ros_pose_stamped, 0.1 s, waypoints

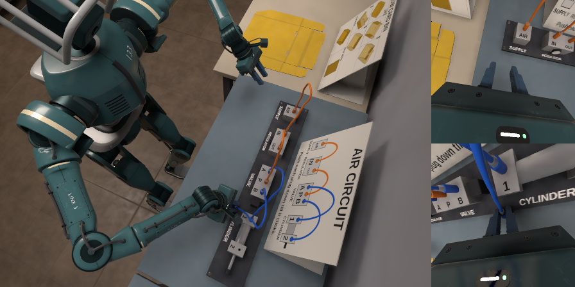R 523 -132 880, 32 28 -90, -2 -95 -30, 12. L 436 347 971, 61 -1 -79, -1 -100 0, 32. Base. Camera 604 -342 1836, -22 38 -90, 91 41 -5
right_pose: {position: {x: 0.5234, y: -0.1322, z: 0.8796}, orientation: {x: -0.975, y: 0.034, z: -0.161, w: 0.147}}
right_gripper: {position: 0.0123}
left_pose: {position: {x: 0.4365, y: 0.3471, z: 0.9708}, orientation: {x: 0.947, y: -0.006, z: 0.322, w: 0.001}}
left_gripper: {position: 0.0316}
base: {forward: 0.0000, left: 0.0000, turn_left: 0.000}

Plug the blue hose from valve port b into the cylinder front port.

right_pose: {position: {x: 0.5224, y: -0.1339, z: 0.8986}, orientation: {x: -0.975, y: 0.034, z: -0.161, w: 0.149}}
right_gripper: {position: 0.0002}
left_pose: {position: {x: 0.4371, y: 0.3471, z: 0.9706}, orientation: {x: 0.946, y: -0.006, z: 0.325, w: -0.002}}
base: {forward: -0.0002, left: 0.0001, turn_left: 0.000}
